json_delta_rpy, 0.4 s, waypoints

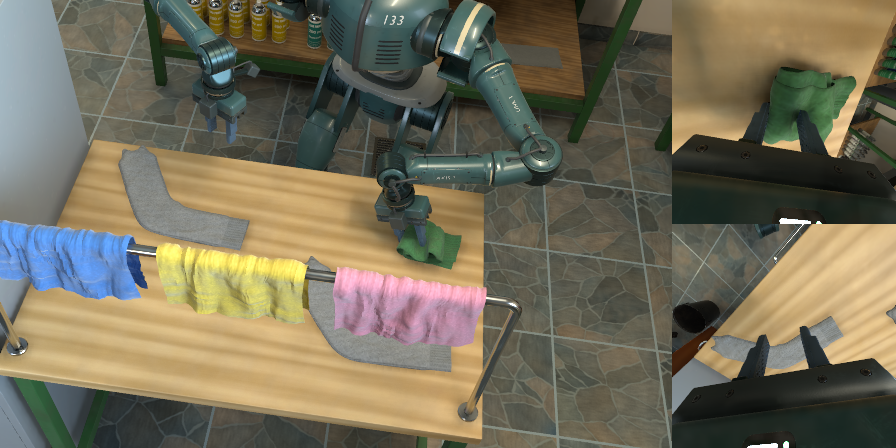R 447 -178 974, 0 0 -100, 17 99 0, 44. L 391 275 822, -4 36 -93, -9 93 36, 38. Base. Camera 1440 508 2210, -57 -23 -79, -45 89 7

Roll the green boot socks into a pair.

{"right": {"position": {"x": 0.2, "y": 0.2, "z": 0.0}}, "left": {"position": {"x": -0.7, "y": 6.0, "z": -1.0}, "rotation": {"roll": 4.4, "pitch": 0.6, "yaw": 0.0}, "grip": 0.30}, "base": {"forward": 0.2, "left": -0.1, "turn_left": 0.0}}
